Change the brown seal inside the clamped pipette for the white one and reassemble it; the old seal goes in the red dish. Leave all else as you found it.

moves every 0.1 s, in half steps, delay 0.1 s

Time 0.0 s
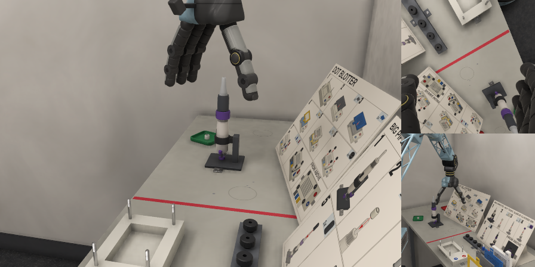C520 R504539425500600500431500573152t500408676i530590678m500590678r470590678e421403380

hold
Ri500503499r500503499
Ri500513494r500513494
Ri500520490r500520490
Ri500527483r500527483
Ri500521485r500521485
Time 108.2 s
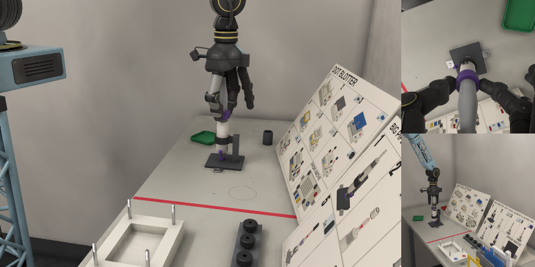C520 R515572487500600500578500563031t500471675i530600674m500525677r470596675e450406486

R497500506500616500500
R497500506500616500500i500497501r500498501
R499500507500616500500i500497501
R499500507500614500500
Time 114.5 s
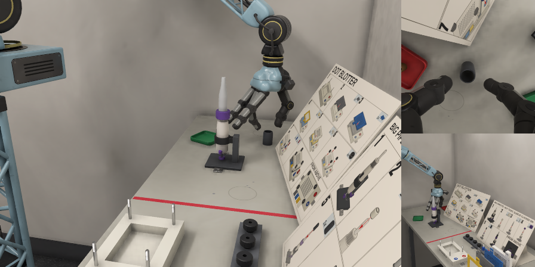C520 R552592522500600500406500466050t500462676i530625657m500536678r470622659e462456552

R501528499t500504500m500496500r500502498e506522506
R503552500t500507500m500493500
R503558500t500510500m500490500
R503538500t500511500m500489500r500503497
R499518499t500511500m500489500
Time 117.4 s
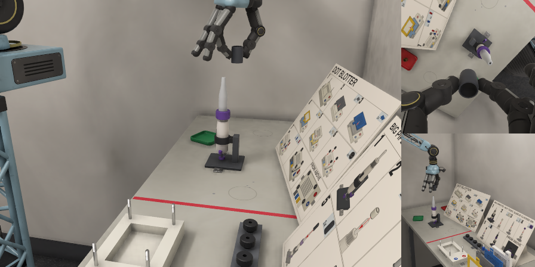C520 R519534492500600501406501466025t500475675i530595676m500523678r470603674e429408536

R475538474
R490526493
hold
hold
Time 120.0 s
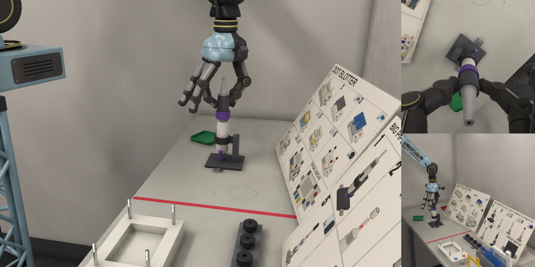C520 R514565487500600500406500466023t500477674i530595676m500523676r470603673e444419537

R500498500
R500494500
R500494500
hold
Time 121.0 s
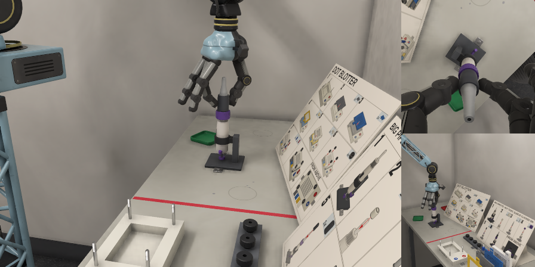C520 R514564487500600500406499466028t500474675i530595676m500526678r470604673e443418537

Rt500499499i500502499m500500499r500501499
Rt500495500i500505497m500504500r500503498
R500496500t500489500i500516492m500509500r500512492
R499478499t500487501i500517490m500512501r500514490
R499454499t500488501i500516490m500511501r500514489
R500428500i500514489m500507500r500510492
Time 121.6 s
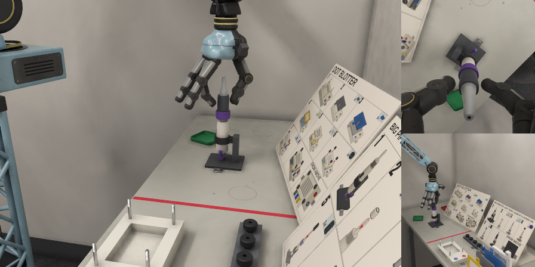C520 R514561487500600500406499466049t500463675i530611668m500535678r470615665e440416537

R500410500i500511492r500509492e451464498
R500400500i500507494r500508493e445460495
R494396500r500505496e442460492
R487394501r500505496
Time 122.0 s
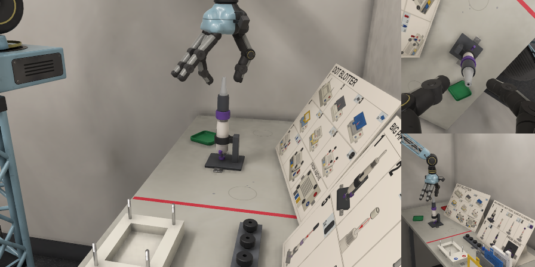C520 R514543487500600500406500466059t500458676i530623658m500540678r470621660e430408535

R479396504i500501499r500502498
R470402507
R463410508r500501499
R465428507r500503497
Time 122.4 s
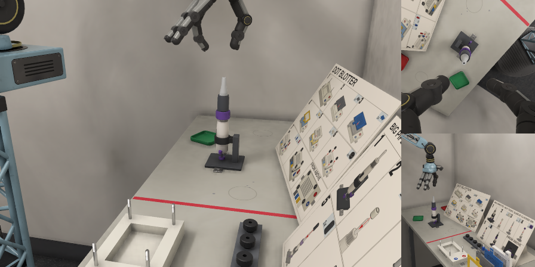C520 R509522488500600500406500466059t500458676i530624657m500540678r470622659e415398532

R469446505r500503497
R483470503
Rr500503497
hold
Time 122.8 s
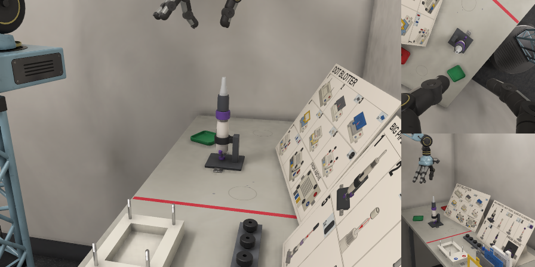C520 R504513489500600500406500466059t500458676i530624657m500540678r470622659e407395529

hold
hold
hold
hold
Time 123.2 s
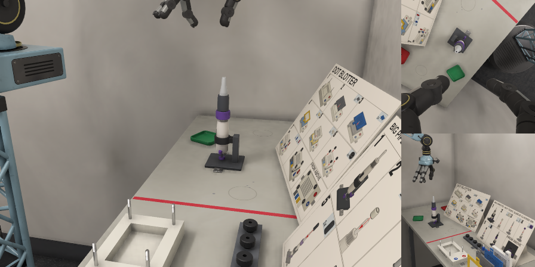C520 R504513489500600500406500466059t500458676i530624657m500540678r470622659e408395529

hold
hold
hold
hold
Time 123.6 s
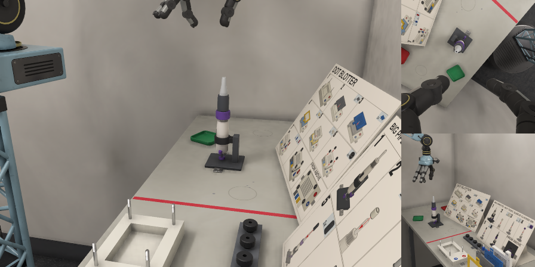C520 R504513489500600500406500466059t500458676i530624657m500540678r470622659e408395529

hold
hold
hold
hold
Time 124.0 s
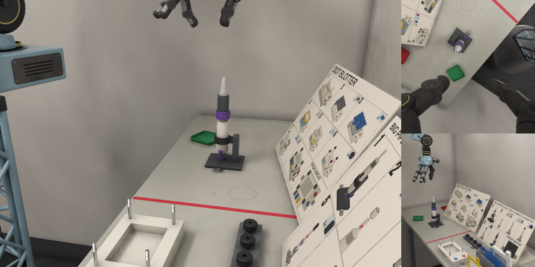C520 R505513489500600500406500466059t500458676i530624657m500540678r470622659e408395529

done
